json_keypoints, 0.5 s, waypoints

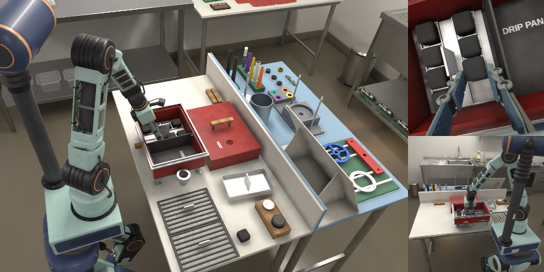R 331 297 913, 34 0 -94, 0 -100 1, 39. Base. Camera 68 -723 1940, 30 65 -70, 93 -37 6
{"arm": {"points": [290.0, 297.2, 1026.2, 330.8, 325.9, 913.2, 330.9, 267.3, 913.6]}, "base": [0.0, 0.0, 0.000]}

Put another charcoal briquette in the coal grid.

{"arm": {"points": [290.0, 296.7, 1004.7, 331.4, 331.1, 892.1, 331.5, 262.3, 892.1]}}
